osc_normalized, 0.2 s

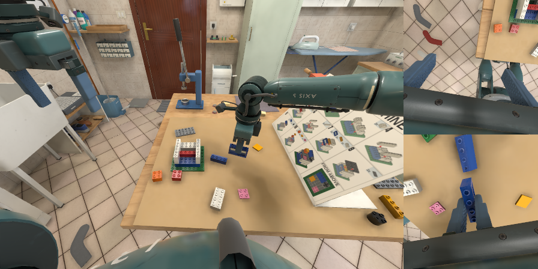R 482 -56 114, 0 1 -100, 99 -17 0, 14. L 333 329 336, 0 0 -100, 0 -100 0, 110. Base. Camera 112 14 487, 74 12 -66, 16 -99 0

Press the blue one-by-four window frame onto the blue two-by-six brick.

[0.000, 0.000, 0.000, 0.000, 0.000, 0.000, 0.99, 0.000, 0.000, 0.000, 0.000, 0.000, 0.000, -1.00, -0.010, -0.002, 0.126]
